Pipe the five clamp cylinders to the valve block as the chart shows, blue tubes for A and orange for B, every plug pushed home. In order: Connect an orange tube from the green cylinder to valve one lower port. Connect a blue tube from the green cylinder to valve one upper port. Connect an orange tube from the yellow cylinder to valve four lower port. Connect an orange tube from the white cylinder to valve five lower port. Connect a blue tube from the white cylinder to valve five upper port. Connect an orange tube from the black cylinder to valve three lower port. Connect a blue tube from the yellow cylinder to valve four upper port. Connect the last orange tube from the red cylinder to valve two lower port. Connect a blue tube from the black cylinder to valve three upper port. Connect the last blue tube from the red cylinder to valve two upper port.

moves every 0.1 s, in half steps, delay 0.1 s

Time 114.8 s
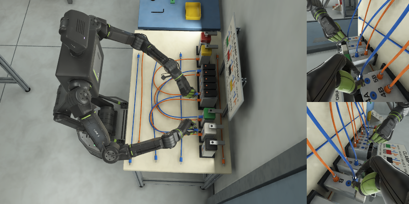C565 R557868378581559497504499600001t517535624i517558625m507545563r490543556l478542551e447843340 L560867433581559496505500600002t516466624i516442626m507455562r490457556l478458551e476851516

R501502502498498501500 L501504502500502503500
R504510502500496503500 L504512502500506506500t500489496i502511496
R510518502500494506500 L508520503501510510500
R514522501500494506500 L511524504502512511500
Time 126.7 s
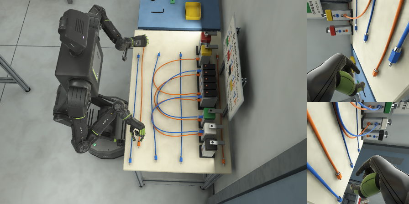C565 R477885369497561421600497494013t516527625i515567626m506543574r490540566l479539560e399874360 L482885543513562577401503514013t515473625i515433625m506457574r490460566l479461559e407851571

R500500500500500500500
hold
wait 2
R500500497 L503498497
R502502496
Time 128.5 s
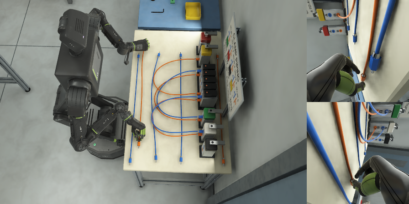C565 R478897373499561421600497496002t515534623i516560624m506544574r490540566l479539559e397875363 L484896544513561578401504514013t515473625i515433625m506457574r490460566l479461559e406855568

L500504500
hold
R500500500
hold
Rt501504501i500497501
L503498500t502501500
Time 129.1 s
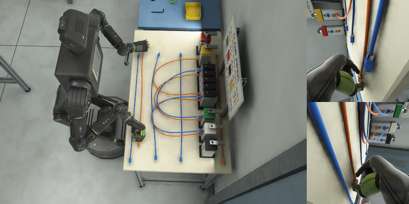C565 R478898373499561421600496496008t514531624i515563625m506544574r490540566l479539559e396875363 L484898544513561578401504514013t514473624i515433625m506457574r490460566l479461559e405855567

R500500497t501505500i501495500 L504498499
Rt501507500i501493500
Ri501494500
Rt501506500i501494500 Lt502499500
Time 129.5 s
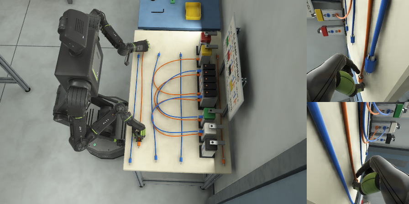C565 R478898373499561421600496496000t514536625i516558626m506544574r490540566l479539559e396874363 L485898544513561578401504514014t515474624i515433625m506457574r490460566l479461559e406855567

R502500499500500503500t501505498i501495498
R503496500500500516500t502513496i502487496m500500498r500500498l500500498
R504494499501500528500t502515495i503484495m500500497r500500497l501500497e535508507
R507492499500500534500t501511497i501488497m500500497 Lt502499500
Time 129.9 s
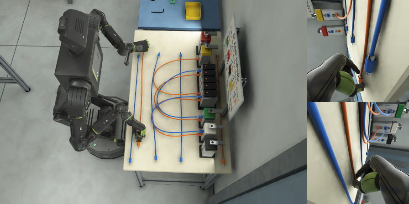C565 R478898373496561421600501496000t514537625i516557626m506544574r490540566l479539559e398875363 L484898544513561578401504514014t515474624i515433625m506457574r490460566l479461559e406855567

R507492499501500536500t501509498i501490497m500500497r500500497l501501497
R506494500501500536500m500500497r500500497e539516530
R504494499501500536500t502511497m500500497e534518542 Lt502498499
R504496499501500536500i501492498r500501498l500501499e532518546
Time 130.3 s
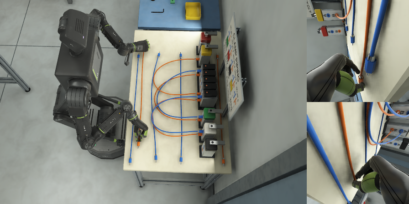C565 R478897373480559421596527496000t514536626i516554626m506544569r490540562l479540555e407878367 L485898543513561578401504514014t515474625i515433625m506457574r490460566l479461559e406855567

R504496499502500533500e532514544
R503496500500500521500 Lt502499500
R500498500
hold
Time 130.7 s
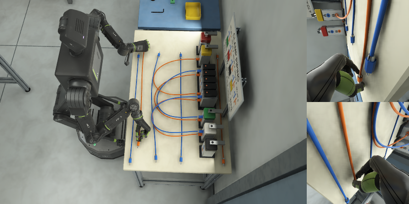C565 R479896373468554422587548497000t514537625i516555626m507544568r490541560l479541554e413881375 L485898544513561578401504514013t515473624i515433625m506457574r490460566l479461559e406855567

Lt502499501
hold
R502500499500500497500 Lt501496500i500505500
R500500500501500492500t502511497i502490497m500500499e484502509 L500500500500500497500t500495500
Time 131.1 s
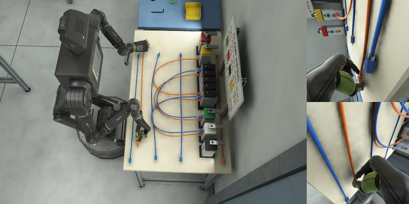C565 R478896373468554422587548497000t514537625i516555626m507544568r490541560l479541554e413880375 L485898543513561578401504514012t515472625i515434625m506457574r490460566l479461559e406855567

R499498498500500487500 L499500498500502494500t500494500i500505500
Rr499501499l500500499 Li501505500
R499500498500500497500 L499498498500500500500t501495500i501505500
Lt501495500i500505500
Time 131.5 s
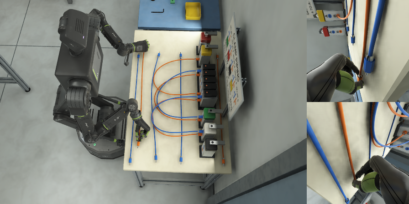C565 R478896373471555422590543497000t514537625i517555627m507544567r490541559l479541554e410881376 L484898543515561578401506515004t514467625i516440626m506457574r490460566l479461559e405855567

Ri501491497e495502507 Lt501497499i500503499
R502502499t501505498i500496498m500500502r500500502l501500501 Lt501492497i501507497m500500498r500500498l500500499
Rt501496499i499506499m500500505r500501503l500500502e490504516 Lt501493498i501506498m500500497r500500497l500500497
R499502498500500497500t501490499i499510499m500500506r500501504l501498504e484506521 Lt501492498i501507498m500500497
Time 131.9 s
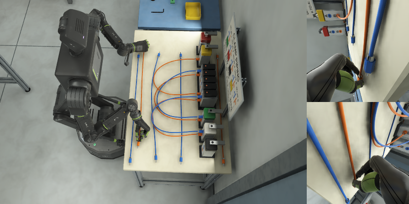C565 R479896373471555422590543497000t514538625i516556627m507544567r490542559l478541553e409881377 L484898543515561578401505515002t514466625i516441626m506457574r490460565l479461559e405855567

R497502500501500492500t501489499i499511499m500500502r500500502e479504515 Lm500500497r500500497l500500497
R497502500500500482500t500492500m500500502r500500502l500499504 Lm500500497r500500497
R496500498499500472500t500497500i499504500m500500502l500500502
R495500494500500469500r500500501l500500502 Lm500500497r500499498l500499498
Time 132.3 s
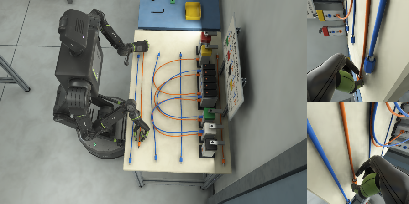C565 R478897373476558422594534497013t515527624i515566625m507543572r490542563l479539558e402881379 L484898543515561578401505515002t514466625i516441626m506456570r490460561l479461555e405855567

R495500488500500469500r500499501
R497500484498500470500
R497504484499498472500i500499500r500499501
R495504485499498474500
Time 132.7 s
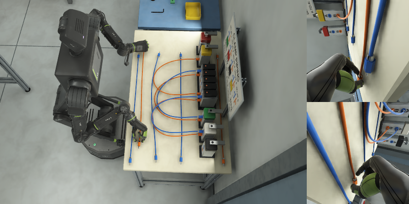C565 R478897371490561421599511496014t515527624i515567625m507544574r490541565l478539560e392878375 L484898543515561578401505515002t514466625i516441626m506456567r490459559l478460554e405855567

R497504487499500477500t500505500i501495500r500499501
R498502489500500484500
R499502490i500495500
R499502493t500504500i500495500
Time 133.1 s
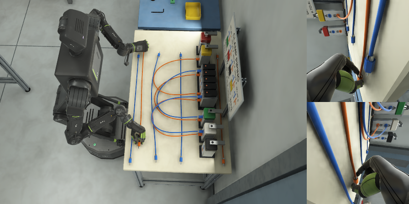C565 R478898368499562421600497497009t515530624i516564625m507544574r490540566l478539560e387876373 L484898543515561578401505515002t514466625i516441626m506456567r490459559l478460554e405855567

R500502497500500500500t500504500i500495500
Rt500504500i501495500
R502500499t500501500i500498500
Rt501505498i501494498m500500499r500500499l500500499
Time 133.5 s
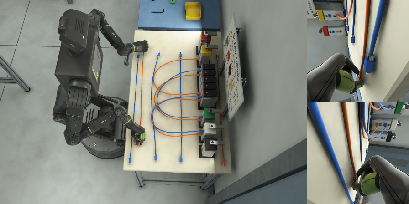C565 R478898368500562421600497497004t514533625i516559626m507544574r490540566l478539560e386876372 L484898543515561578401505515002t514466625i516441626m506456567r490459559l478460554e405855567

Rt501509497i501491496m500500497r500500497l501500497
Rt501505498i501495498
Rt501507499i501494499m500500497r500500497l501501497
R500498500t501508498i501492498m500500497r500500497l500500497 L502498499t501490497i502509497m500500499r499499499
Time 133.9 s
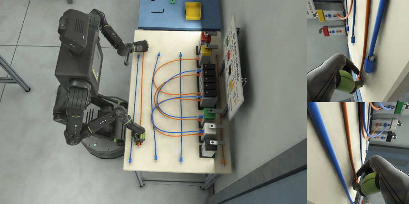C565 R478899368500562421600497497003t515533624i516558625m507544571r490540563l479539557e387876372 L484898543515561578401505515002t514466625i516441626m506456567r490459559l478460554e405855567

R502490499t502512497i502489496m500500497l500500498 L504492499501494502500t501487496i502512496m500499498r499499498l500499499
R504480499500500503500i502488496m500500497r500500497l500501498 L507480496501490504500m500500497l500499498
R513460497500500506500t502513496i502488496m500500497l501501498 L516460494501488507500i502512496m500500497r500499498e531518487
R525442495500498506500m500500497r500501497l501501498 L529444491501490507500m500500498
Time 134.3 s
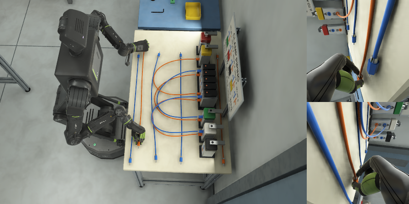C565 R478895368499561421600498497002t515534624i516558625m507544568r490540560l479540554e389877372 L485895543510561579401503510002t514466624i516442625m506456565r490458558l478459552e408858565

R535432489500490503500m500500497l500501498 L540434482501504504500
R541432481500480500500 L543430471501518502500
R541434471500470500500m500501498r500501499l500501499 L540432461500528500500
R538438467500464500500t502515495i502485494m500501498r500501499l500501499e522466421 L538438452500536500500
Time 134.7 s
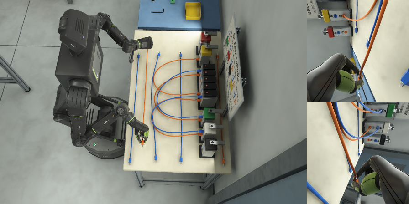C565 R485883366504561421600500505002t515534624i516558626m507544565r490541557l478541552e396877369 L492883539511561578401501513002t514465624i517442625m506456564r490458557l478459552e416859564

R540440466499462498500t502517494i503483493 L540440448502538499500t502486495i501513495m500499499r500499499l500499499
R541446471499462498500t503520493i504481492r499501499 L541446446502538499500
R544452475500460500500t503522492i504479491 L543452442500540500500t502483494i502516494
R548458480500460500500t503524490i503476489 L546458440500540500500t502481493i503518493
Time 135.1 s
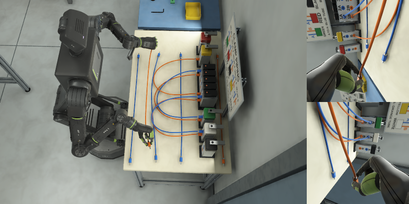C565 R495870359525561425595500532002t515534624i517557625m507545563r490542556l478542551e400869352 L502870528532560573408501540002t514465624i516442625m507455563r490457556l478458551e425858564

R550462481500462500500t503525489i502475488 L549462437500538500500t503479492i504521491
R551466483500462500500t504525490 L550466436500538500500t503476491i504523490
R555470484500460497500 L552470432499540498500t504474490i505525489e552488490
R559474489500460497500 L555476429499540498500
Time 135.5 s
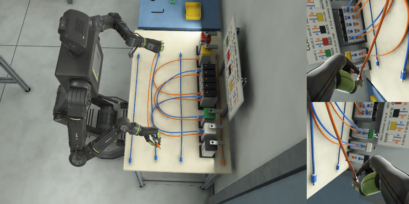C565 R508861355548560436579501561001t514535624i517557625m507545563r489542556l478542551e404852334 L515861512554560559426500567001t514464624i518442625m507455563r490457556l478458551e438856561

R564482492500460500500 L561482427499540498500
R567488495500460500500 L566488423497540500500
R570492495502462499500e542444472 L567492422498538501500
R567494495502462499500e548456482 L566494420500538500500
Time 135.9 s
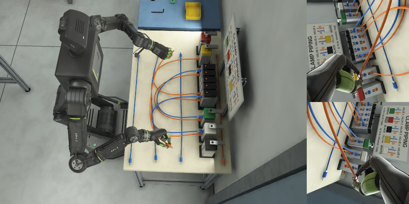C565 R521858354563560451561501580001t514535624i517557625m507545563r489542556l478542551e410841327 L527858497568559544446500584001t514464624i516442625m507455563r490457556l478458551e448855557

R563498496502462499500e549472492 L560498420499540498500
R557504499499462498500e552494505 L553502418499540498500
R554510504499462498500t506525490e555518518 L548506414497540500500
R549514508500462500500 L546514416497540500500
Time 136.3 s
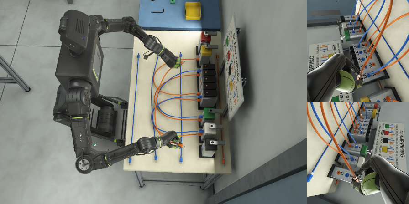C565 R536857354575559471536501593001t514535624i517557625m507545563r489542556l478542551e421835325 L541857478578559523472499596001t514464624i516442625m507455563r490457556l478458551e460853549

R548518509500464500500t505522492i503479491 L546520421499536498500
R545526509500468497500t504519493i502481493 L542528432499530498500
R540544510499478498500t503512496i502489496r500501499 L539546453497522500500
R536560506499488498500t502512496 L537562476497512500500
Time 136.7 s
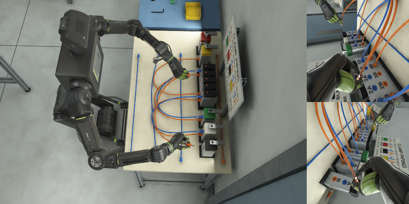C565 R547862356580559492510500599002t516535624i516558626m507545563r489542556l478542551e434841332 L551861459581558502498500600001t514464624i516442625m507455563r490457556l478458551e469849540

R532568504 L533570493
R528568502t501512497 L528570499500502500500
R520552502498500501500t500513496i502486495 L520552502
R511532501t500512496i501488496 L513532502t503482494i503518493
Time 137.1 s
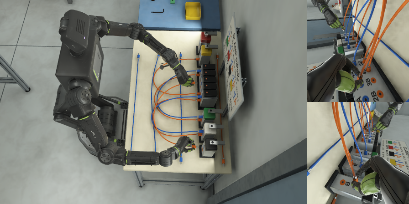C565 R555876356581558497504499600002t517534624i516558626m507545563r490543556l478542551e443848341 L559875455581559497504500600001t514464624i516442625m507455563r490457556l478458551e471851535

R503512500t500515495i502485495 L504514502t503489497i502512496
Rt501512496i502488496
Ri502487496 Lt502487496
hold
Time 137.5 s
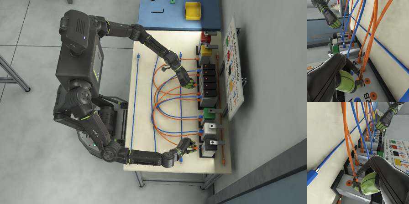C565 R557881356581559497504500600002t516535624i516558626m507545563r490543556l478542551e445849343 L561880455581558496504500600002t514466625i516442625m507455563r490457556l478458551e471851534

hold
hold
R497496505 L497496505
R497494505
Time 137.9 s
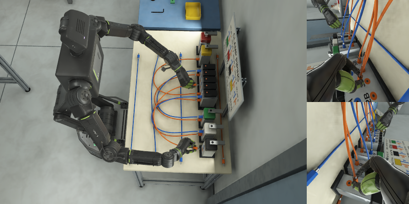C565 R557881356581559496504500600002t516535624i516558626m507545563r490543556l478542551e445849343 L561880455581558496504500600002t514465625i516442625m507455563r490457556l478458551e471851534

hold
hold
Rt500512496
hold
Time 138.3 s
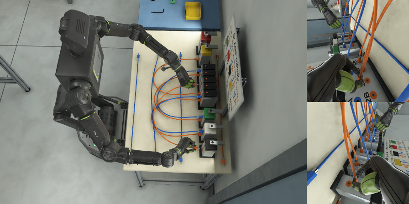C565 R556881356581559496504500600002t516535624i516558626m507545563r490543556l478542551e445849343 L561880456581558496504500600002t514465625i516442625m507455563r490457556l478458551e471851534

hold
R500502503500496503500 L500504503500500503500
R503510500501494504500 L504510502500502506500
R510518499501490507500 L508518501499504508500
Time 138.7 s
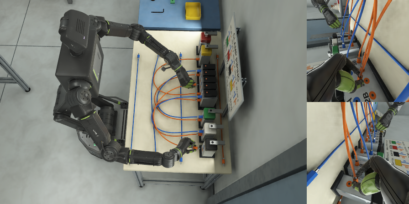C565 R557882356580560499502500600002t516535624i516558626m507545563r490543556l478542551e447849344 L562881456580560496505501600002t514465625i516442626m507455563r490457556l478458551e472850534

R513522497499486508500 L510524502499504511500
R511518498499488508500 L510522502501502510500
R506514500499492508500 L506516500501502507500
R501506502498494504500 L500508500500502506500
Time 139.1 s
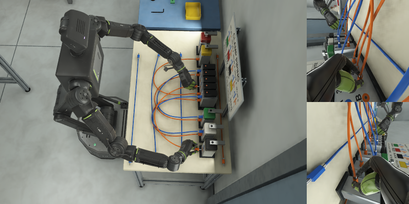C565 R559886356576564505494499600002t516535624i516558626m507545563r490543556l478542551e454846348 L564886455576565494507501600002t514465625i516442626m507455563r490457556l478458551e474849532

hold
hold
R497496503
hold
Rt500511497
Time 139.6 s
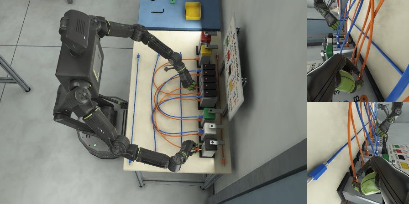C565 R560887356576565506492500600002t516535624i516558626m507545563r490543556l478542551e457845349 L564887455574567494507501600002t514465625i516442626m507455563r490457556l478458551e474848531

hold
hold
hold
hold
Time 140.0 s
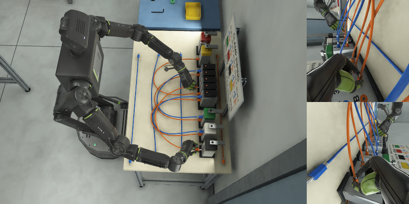C565 R560887356576565506492500600002t515534624i516558626m507545563r490543556l478542551e457845349 L564887455574567494507501600002t514465625i516442626m507455563r490457556l478458551e474848531

R498496504500504500500 L498496501
R500496503500508500500 L501498502
R504496502500506500500 L507498502
R508496503 L510496502
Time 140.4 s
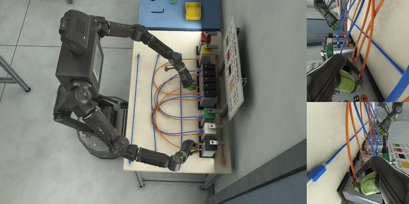C565 R560887356576565503496500600002t515534625i516558626m507545563r490543556l478542551e456845349 L565887455574567494507501600002t514465625i516442626m507455563r490457556l478458551e475848530

R507496505 L506496500
L501498502
Lt501485495i502515495
Lt501482494i503517494
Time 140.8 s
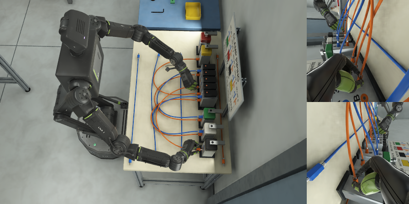C565 R562887356576565503496499600002t515534625i516558626m507545563r490543556l478542551e457845350 L566887455574567494507501600002t514465625i516442626m507455563r490457556l478458551e475848530

R498498501t500514495i503485494 Lt502477491i504522490
R504498502t500515495i503484494 L505498503t504470486i506529485
R508496503t501516495 L511498504t503471487i504528486
R514496504t501517494i502482493 L515498503t503476490i502523489
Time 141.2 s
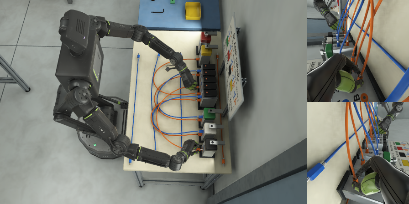C565 R562887356575565503496499600002t515534624i517557626m507545563r490543556l478542551e459844351 L566887455574567494507501600001t514465624i517442625m507455563r490457556l478458551e476848529

R517496504t501521492i503479491 L520498502500500500500t503473488i504526487
R517496504t502524490i505476489 L520498504t504470486i504529485
R515496503t502527489i505473487 L521496506t504467484i505532483
R518498506t502529487i504470484 L522496507
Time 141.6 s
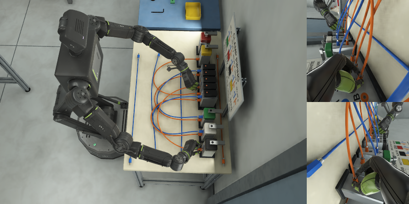C565 R564887356575566503496499600001t516535624i518558626m507545563r490543556l478542551e462842353 L568887455574567493508501600001t515464624i517442625m507455563r490457556l478458551e477847527

R520496504t502532485i506467482 L525498508
L521500509
hold
hold
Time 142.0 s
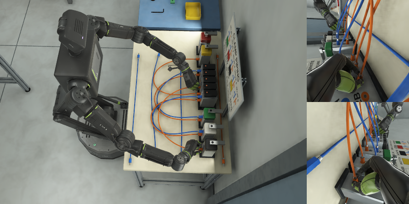C565 R565887356575566504496499600001t516535624i517557626m507545563r490543556l478542551e465840355 L569887455573568493508501600001t516464624i517442625m507455563r490457556l478458551e478846525

R505498503 L509498508
R500498503 L501498504
R497496503 L497498503
R494496502 L493498501
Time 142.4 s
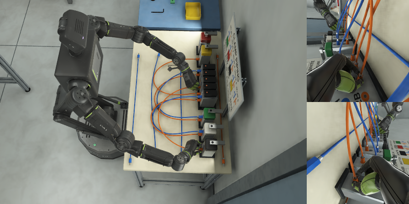C565 R565887356575566503496499600001t516535624i517557626m507545563r490543556l478542551e463842353 L569887455574567493508501600001t515464624i516442625m507455563r490457556l478458551e477847527

R491496502 L491496502
L491496502
Rt503529487i505470485 Lt505470486i505529485
Rt502526489i504473487 Lt506467484i506532483
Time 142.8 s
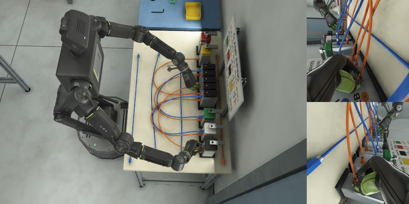C565 R565887356576565503496499600001t515535624i517557626m507545563r490543556l478542551e461843352 L569887455574567494507501600001t514464624i516442625m507455563r490457556l478458551e477847528

Rt501519493i503480491m500500499 Li506532483
Rt501515495i502484493
Rt501512496i502486495 Lt505475489i504525488
R491494502t500505499i501495499m500500501 L490496501t501491497i501509497
Rt501499500i501501500 Lt500501500i500499500
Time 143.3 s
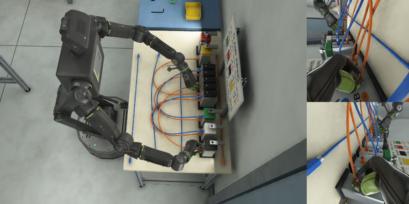C565 R565887356576565503496499600002t514534624i516558626m507545562r490543556l478542551e461843352 L568887455574567494507501600001t514464624i516442626m507455563r490457556l478458551e476847528

R490496503t500497500i500503500 L487496500t500503500i500497500
R490494503t501496499i500504499 Lt501504500i500495500
R491486502t501493499i499508499m500498503r500498504l501498503 L490488501t502508500i500492500m500502504r500502503l501502503
R493476501t501495500m500499504l500499503 L491480502i499494500m500501504r500501503l501503505
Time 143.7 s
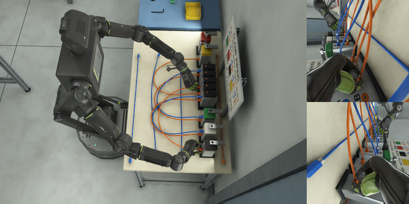C565 R563887356576565503496499600007t515531624i516561626m507545563r490543556l478542551e460844351 L567887455574567494508501600006t513468624i516438626m507455563r490457556l478458551e476847529

R483462502500504500500i499504500m499499508r500498507l501498505 L482464507500498500500t501504500i499497500m500500506r500502506l500501503
R469448503500508500500r500500504l500499503e452502457 L469450510500494500500m500500506r500501504l500501505
R456440501500516500500m500500503r500500502 L457442521502486499500m500499504
R450440500500524497500m500500502r500500502l500500502 L451440532502476499500m500500502r500500502l501501504
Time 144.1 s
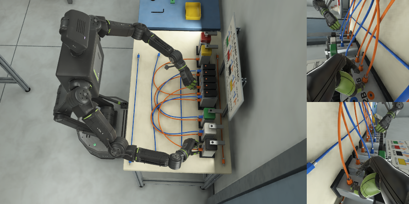C565 R559878356575566499501500600014t515526624i515568625m506543571r490541562l478540556e449844342 L562878456574567496504501600015t515474624i515432626m507456570r490459562l478461556e474846536

R448440500500532497500m500500502r500500502 L451444542500470500500m500500502r500500502
R450444500500534497500r500500502 L454448547499466498500r500500502
R460456503502536499500m500500502r500500502l500500502 L464460550500464497500m500500502r500500502
R470472502502536499500m500501502 L473474552502462499500
